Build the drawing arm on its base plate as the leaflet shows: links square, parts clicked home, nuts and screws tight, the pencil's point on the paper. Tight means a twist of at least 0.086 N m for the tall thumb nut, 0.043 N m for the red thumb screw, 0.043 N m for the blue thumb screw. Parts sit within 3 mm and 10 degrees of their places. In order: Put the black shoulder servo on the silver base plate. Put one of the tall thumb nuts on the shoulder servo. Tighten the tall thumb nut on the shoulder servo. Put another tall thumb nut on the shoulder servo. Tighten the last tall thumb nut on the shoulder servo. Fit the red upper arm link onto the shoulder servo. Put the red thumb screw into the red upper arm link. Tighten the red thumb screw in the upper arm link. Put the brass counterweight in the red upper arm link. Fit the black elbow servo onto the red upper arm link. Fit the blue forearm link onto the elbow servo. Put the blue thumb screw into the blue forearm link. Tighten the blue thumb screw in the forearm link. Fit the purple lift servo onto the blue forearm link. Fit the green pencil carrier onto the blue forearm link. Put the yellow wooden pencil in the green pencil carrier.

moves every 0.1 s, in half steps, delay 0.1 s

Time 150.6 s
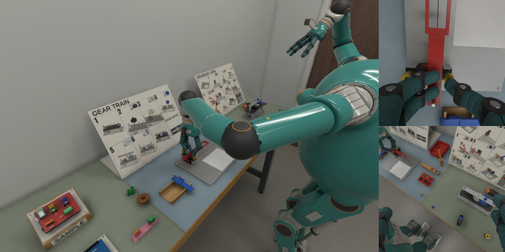C531 R633546499438578496506509599126t500425646i512574647m488574647e715544540 L501627414503600498576496436005t500512646i512490646m488490647e532569348

L501512498
L501516498
L501520498i500499501m500497501
L501522498
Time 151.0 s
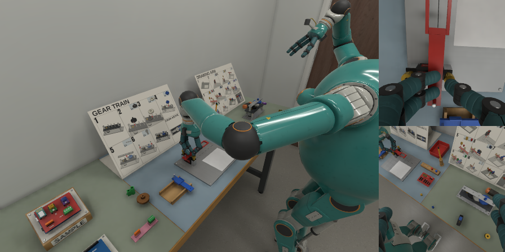C531 R633546499438578496506509599126t500425646i512574647m488574647e715544540 L501627414502600499576497436004t500512646i512491645m488491645e532569348

L501524498i500497502
L501528498m500495502
L503532497m500495503
L503536497i500495503m500494504
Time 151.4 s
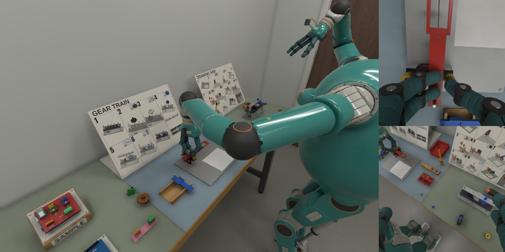C531 R633546499438578496506510599126t500425646i512574647m488574647e715544540 L501628414502600499576497436003t500512645i512492645m488491645e532569348

R494500500 L497502500500500500500m500493504
R494500500 L498502499498500499500i500494503
Li500494503m500492504
Li500494503m500492503
